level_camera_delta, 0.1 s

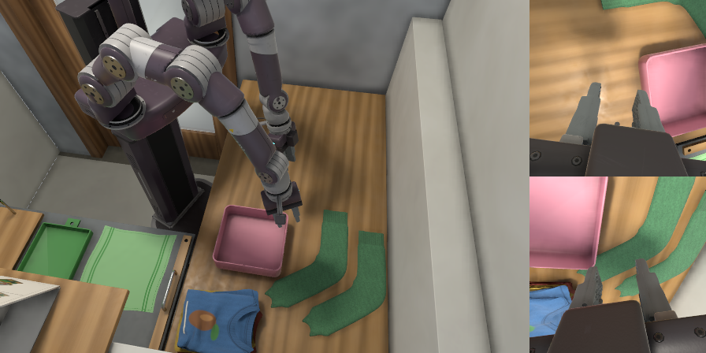R 55 949 500, 20 98 -10, 96 -17 23, 40. L 60 950 693, 19 95 -27, -50 -14 -85, 38. Base. Camera 1957, -1 83 56, 100 1 0

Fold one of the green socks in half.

R505503497500500500500 L505502497500500500500 B542497526
